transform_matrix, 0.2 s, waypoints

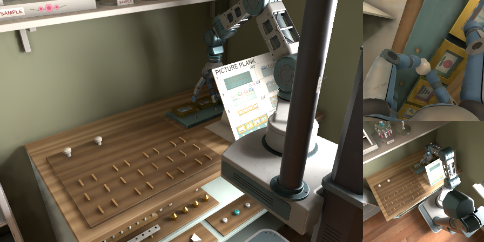R 565 -159 82, -1 0 -100, 95 -31 -1, 20, tips 0 -20 155, 97 0 156, 0 19 155, -98 0 156. Base. Camera -375 694 645, 72 -51 -48, -59 -80 -4
matrix: 0.313 0.950 -0.008 0.565 0.950 -0.313 0.002 -0.159 -0.001 -0.008 -1.000 0.082; gripper: 0.020; thumb: 0.000 -0.020 0.155; index: 0.097 0.000 0.156; middle: 0.000 0.019 0.155; ring: -0.098 0.000 0.156
base: 0.000 0.000 0.000

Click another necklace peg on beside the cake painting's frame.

matrix: 0.300 0.954 -0.002 0.550 0.954 -0.300 -0.003 -0.249 -0.004 -0.001 -1.000 0.078; gripper: 0.005; thumb: 0.000 0.003 0.142; middle: 0.000 -0.015 0.131
base: 0.000 0.000 0.001
